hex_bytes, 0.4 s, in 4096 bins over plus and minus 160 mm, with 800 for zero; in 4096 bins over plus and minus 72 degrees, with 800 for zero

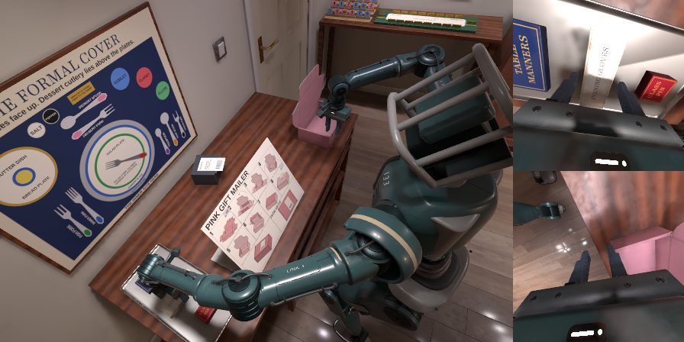R 224 805 881, 0 100 1, -78 0 62, 32. L -374 934 298, 0 100 0, 85 0 -53, 70. Base. Camera 978, -9 76 65, 99 11 0

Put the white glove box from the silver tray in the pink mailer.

800800800800800800B4A8087FF8D98008008005C1800800800
